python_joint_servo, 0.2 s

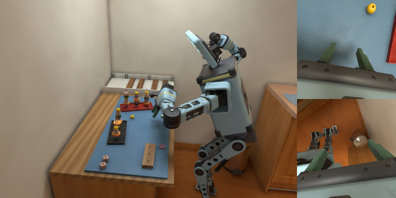R joints 88 118 -9 134 -37 116 -142, 157 -396 1195, 0 0 -100, 1 -100 0, 110. L joints 102 57 -75 133 -116 100 96, 447 264 965, 37 16 -92, 43 -90 1, 56. Torso joints 419. Base. Camera 29 1569 1761, 30 -84 -45, -94 -34 2
right.servo_j([1.541, 2.057, -0.157, 2.344, -0.641, 2.022, -2.470])
right.gripper.move(0.110)
left.servo_j([1.788, 1.001, -1.303, 2.321, -2.023, 1.752, 1.676])
left.gripper.move(0.056)
torso.move(0.419)
base.move(0.000, 0.000, 0.000)

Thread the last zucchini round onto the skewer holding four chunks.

right.servo_j([1.544, 2.056, -0.165, 2.347, -0.644, 2.020, -2.470])
left.servo_j([1.784, 0.882, -1.320, 2.340, -1.964, 1.790, 1.781])
torso.move(0.421)
